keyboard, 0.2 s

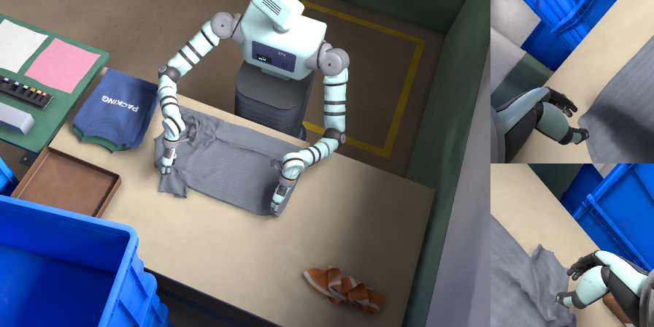R -216 1793 932, 1 100 3, -36 3 -93, 34, tips 13 16 105, 18 62 105, 3 63 105. L 208 1801 789, 0 100 0, 38 0 93, 34, tips 13 -16 105, 18 -62 106, 3 -62 105. Base. Camera 2671, 4 88 47, 100 -5 0

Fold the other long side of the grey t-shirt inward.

R> a10 f10 s21 k1 L> a2 f9 s5
